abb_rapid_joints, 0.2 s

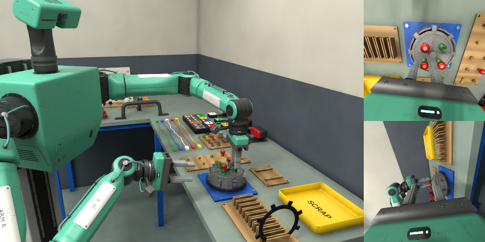R joints 33 31 -62 130 -14 -57 146, 535 4 147, 85 50 -16, -14 -8 -99, 40. L joints 89 34 -93 85 90 -86 -107, 666 184 105, -1 0 -100, -39 92 0, 31. Torso joints 636. Base. Camera 714 -749 585, -25 91 -33, 97 26 0
T_ROB_R: MoveAbsJ [33.4,30.8,-62.2,130.4,-14.3,-56.6,145.9], vmax, fine, tool0;
T_ROB_R: g_MoveTo 40.5;
T_ROB_L: MoveAbsJ [89.0,34.0,-92.9,84.5,89.7,-86.4,-106.5], vmax, fine, tool0;
T_ROB_L: g_MoveTo 30.7;
Set_torso [636.2];
Set_base [0.0,0.0,0.0];

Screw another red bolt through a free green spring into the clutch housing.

T_ROB_R: MoveAbsJ [33.7,30.7,-62.2,130.6,-14.0,-56.9,145.7], vmax, fine, tool0;
T_ROB_L: MoveAbsJ [89.6,33.8,-93.5,84.4,90.0,-86.5,-80.3], vmax, fine, tool0;
Set_torso [634.0];
Set_base [0.0,-0.1,0.0];
